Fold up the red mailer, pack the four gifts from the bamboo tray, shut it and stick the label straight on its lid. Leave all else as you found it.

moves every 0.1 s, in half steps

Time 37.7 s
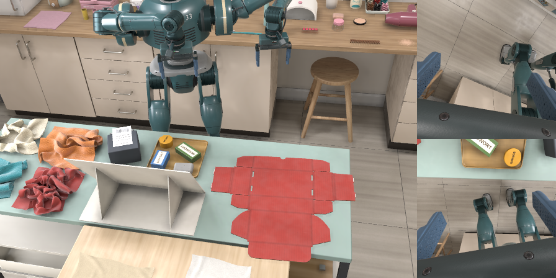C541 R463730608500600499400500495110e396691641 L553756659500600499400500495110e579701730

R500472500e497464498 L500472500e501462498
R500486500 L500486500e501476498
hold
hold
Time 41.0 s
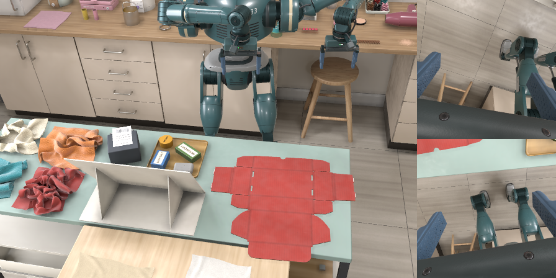C541 R520728602500600499400500508110e456686643 L617753641500600499400500508110e650696709

B503541489
B503541490
B502541490
B502539490
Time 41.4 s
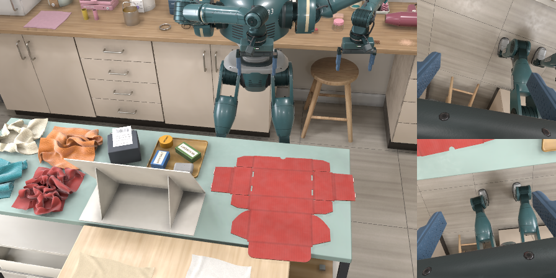C541 R534728600500600499401500511110e471686642 L631753636500600499401500511110e666696703

B503539490
B503538490
B503537491
B502535491
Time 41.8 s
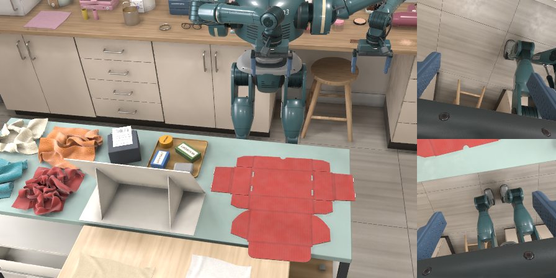C541 R546728597500600499401500514110e485686641 L645753631500600499401500513110e682696696

B502534491
B502532491
B502530492
B502529493
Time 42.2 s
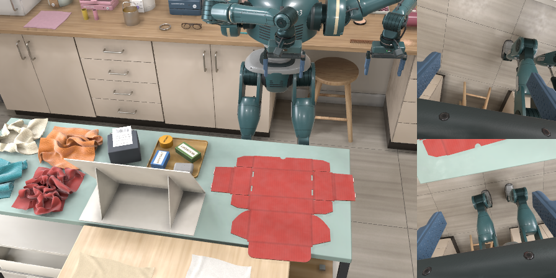C541 R556728594500600499401500516110e497686641 L656753626500600499401500516110e695696690

B502527494
B502525494
B501522494
B501520495
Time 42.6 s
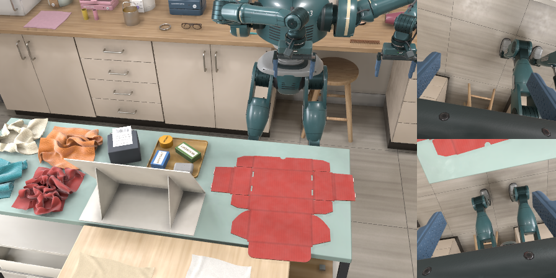C541 R564728592500600499402500518110e506686639 L664753622500600499402500518110e705696685

B501517496
B501515496
B501513496
B501511497
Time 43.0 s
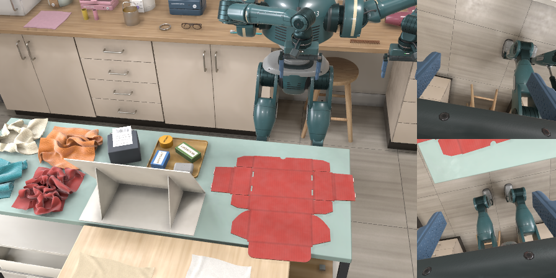C541 R569728591500600499402500519110e511686639 L669753620500600499402500519110e711696682

B501508498
B500505499
hold
hold
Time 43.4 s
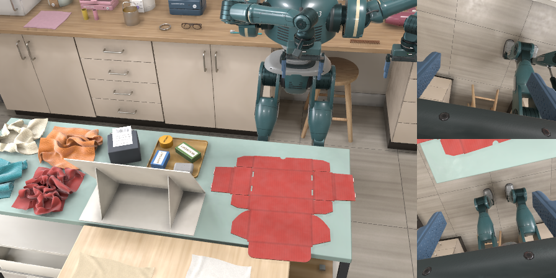C541 R570728591500600499402500519110e514686639 L671753619500600499402500519110e713696681

hold
hold
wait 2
R502500501
R507502500502502494500
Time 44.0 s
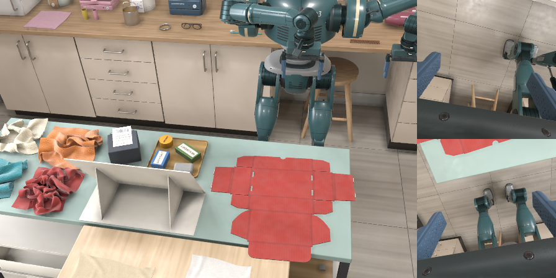C541 R570728591500600499402500519110e513686639 L670753619500600499402500519110e713696681

R519506500503506488500
R531508501504512479500
R542508501507516471500e489514495
R551506502510522463500e486516496
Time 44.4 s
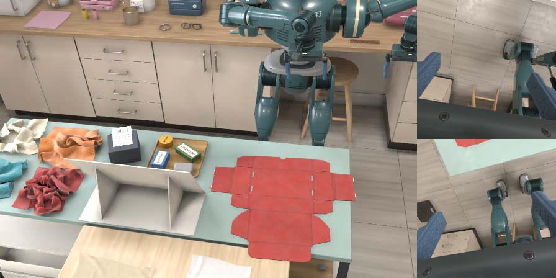C541 R577729591514599502405513527110e512689637 L671753619500600499402500519110e713696681

R561502502514528457500e483524493
R569494500520532448500e479530491
R573482498526538443500e478534490
R574470493533544438500e475540491
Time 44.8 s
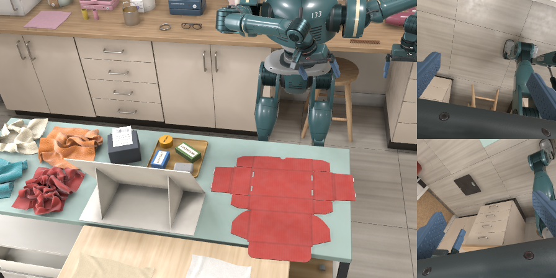C541 R589729591544590508419536547110e508694636 L671753619500600499402500519110e713696681

R571454487543550435500e474544492
R563440474552556431500e470548495
R548426460563560426500e470552495
R527418444571560425500e468556498
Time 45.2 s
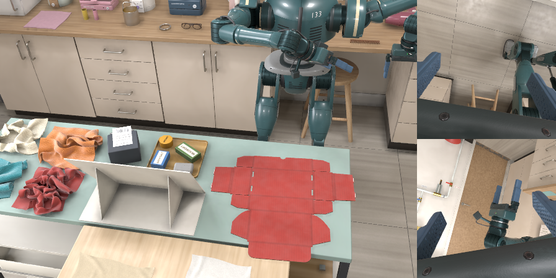C541 R604716586587549507472538588110e503704634 L671753619500600499402500519110e713696681

R502416425579562423500e466560501
R473422406589562420500e468558501
R443438391595560417500
R415460377601558416500
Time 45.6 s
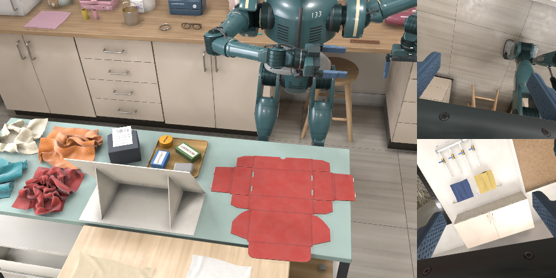C541 R602702571599504484516487598110e496716634 L671753619500600499402500519110e713696681

R390488373605554413500
R370522374608552413500
R356558381609552411500
R348592396606552412500
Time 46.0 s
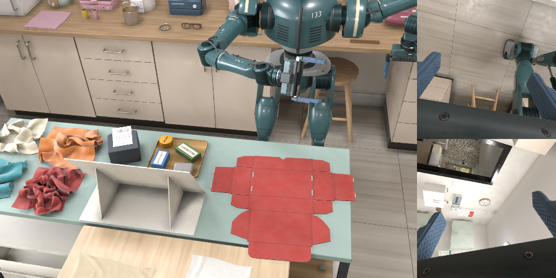C541 R574703542572479434509408539110e490728637 L671753619500600499402500519110e713696681

R350624416603550412500
R357648442599550414500
R367664470596548420500
R382670497590548425500e477542528
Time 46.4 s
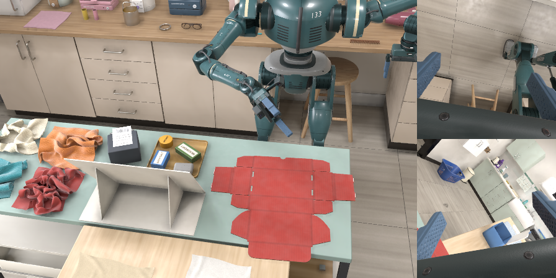C541 R545733528537507407453416475110e485740642 L671753619500600499402500519110e713696681

R399666520584548433500
R418656537576546442500
R435638551570542452500
R447618556561540461500
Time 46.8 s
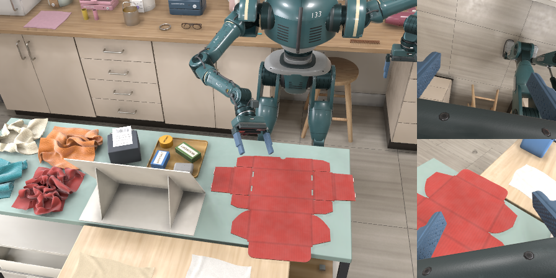C541 R526766534518548414414465462110e481748648 L671753619500600499402500519110e713696681

R458596556553534470500
R467576555546528478500
R474556550539524485500e491496506
R481544543533520490500
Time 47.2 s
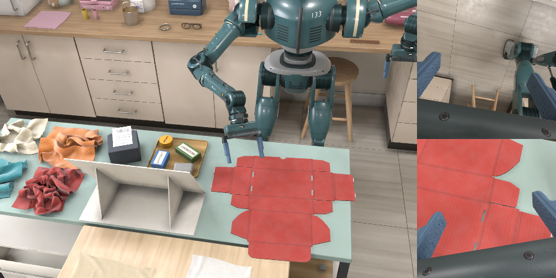C541 R518783546512572432403493476110e479750651 L670753619500600499402500519110e713696681

R485532533526516493500
R488522526518510495500
R492512516511506498500
R497506508506504499500
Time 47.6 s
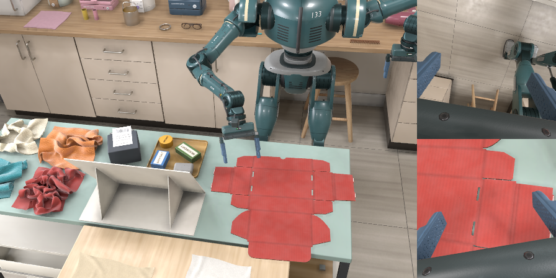C541 R516788551509581442401500484110e478750651 L670753619500600499402500519110e713696681

hold
hold
hold
hold
Le509526494
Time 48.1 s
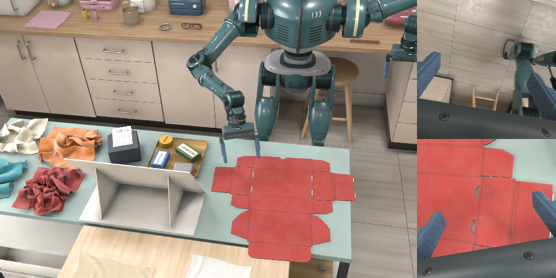C541 R516788552509581443401500484110e478750651 L671753619500600499402500519110e713696681

R500500500 Le515548488
Le514554485
Le512550486
Le509542487
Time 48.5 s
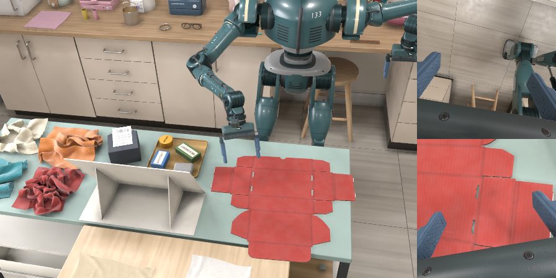C541 R516788552509581443401500484110e478750651 L671753619499600499402500519110e716706679

Le505538484
Le505532489
Le503532488
R500500500500500500460 L491504492498502499460
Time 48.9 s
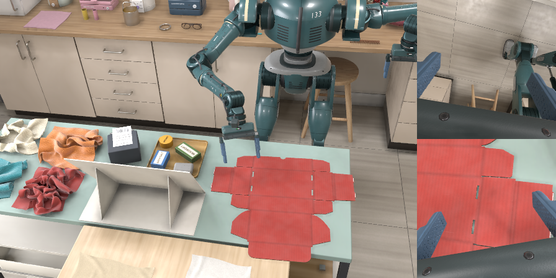C541 R516788552509581443401500484110e478750651 L670753619500600499402500519110e717713676

R500500500500500500460 L461516465493504503460
R500502500500500500460 L429532437487508506460
R500502500500500500460 L413538421484510506460
R500500500500500500460 L411538420484510506460e462566394
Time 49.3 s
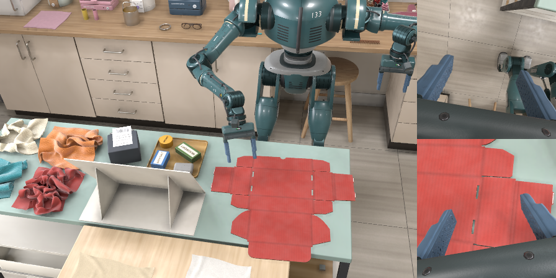C541 R516788552509581443401500484078e478750651 L656759605496599490403498525076e715725660

R500500500500500500460 L410536422483510508460
R500500500500500500460 L411534420481510507460
R500500500500500500460 L411538420481510507460
R500500500500500500460 L411538420481510507460
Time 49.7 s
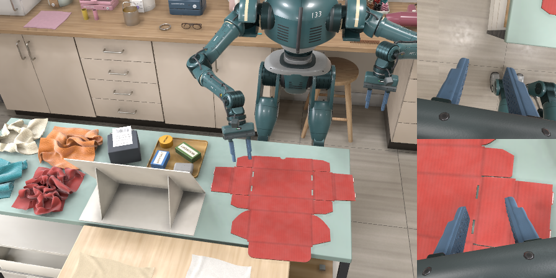C541 R516788552509581443401500485042e478750651 L638767588490597479405498532040e704737641

R500500500500500500460 L413538421483510508460
R500500500500500500463 L413536421483512508464
L413538421481512507500
L413538421481510507500
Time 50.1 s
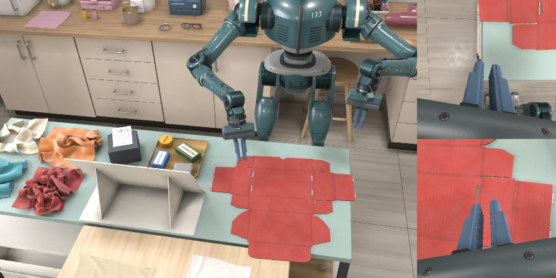C541 R516788552509581443401500485006e478750651 L620775572484593468408498540004e691746628

L413538421481510507500
L414538420481510507500
L414536420483510508500
L414536420483510508500
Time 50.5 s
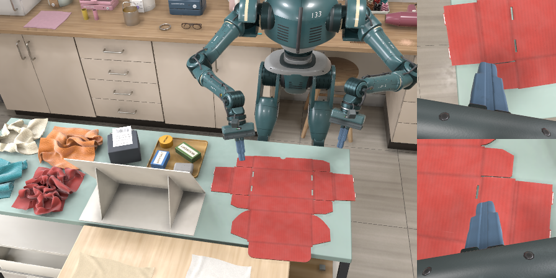C541 R516788552509581443401500485000e478750651 L604781557478589460411498546000e676752620

L414536420481510507500
L423534428482510505500
L455520456488506504500
L487506484
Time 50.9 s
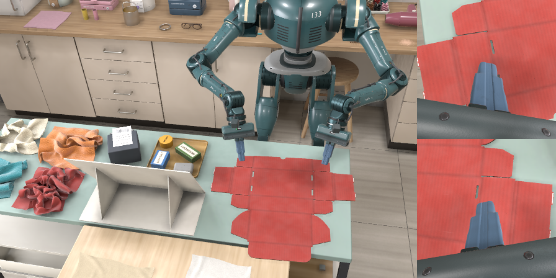C541 R516788552509581443401500485000e478750651 L588788543472583452414500551000e662755616

L502500497
hold
R499506497 L501508496
R496530488498500499500 L499530487499500502500
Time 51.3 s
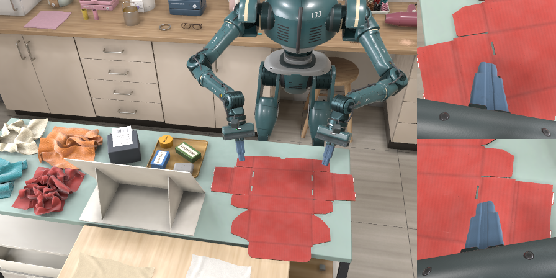C541 R516788552509581443401500485000e479750651 L589788542472583452414500551000e662755616

R494554480496500499500 L498554477495502504500
R495568475494500498500 L497566472495502504500
R497566476494502498500 L496566473495502504500
R496566481496502499500 L496566481496502502500
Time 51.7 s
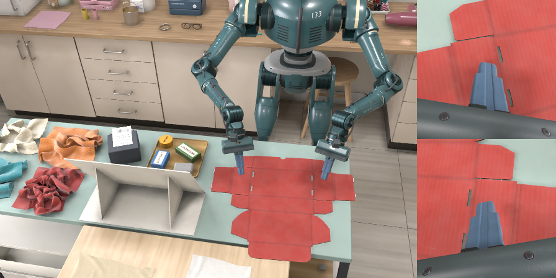C541 R515803546509579439401500485000e483755650 L588802537469580450415500552000e659760617

R499564487 L499566487496502502500
R500556493497500501500 L500558493
R498544499 L499544497
R500524500 L500524500
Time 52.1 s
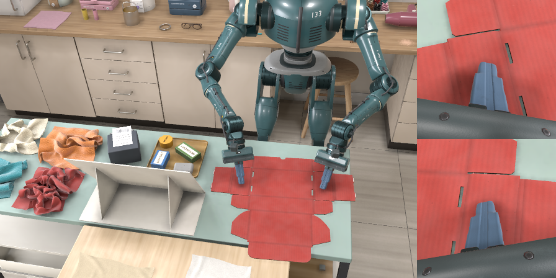C541 R515811545509577437401500485000e487760650 L588811535467579448415500553000e656764619

R501522506 L501522506
R504522519507500500500e491500506 L505522518505500496500
R509522537512500500500e483498511 L510522533510500492500
R515522560518500502500 L515524553515500491500
